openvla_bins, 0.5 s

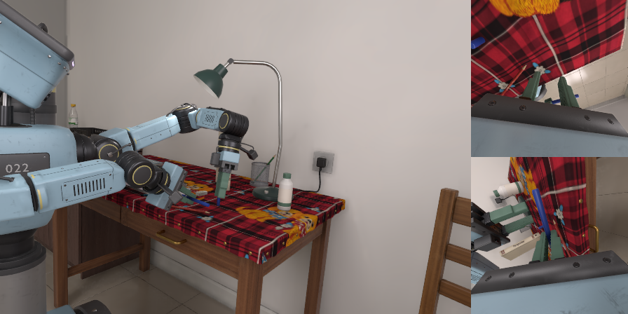R -127 115 846, 48 42 77, -40 89 -23, 7. L -45 106 888, -19 98 -7, 25 -2 -97, 36. Camera 319, 7 -99 -15

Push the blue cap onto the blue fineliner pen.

128 128 128 128 128 128 0 129 128 151 166 71 101 84
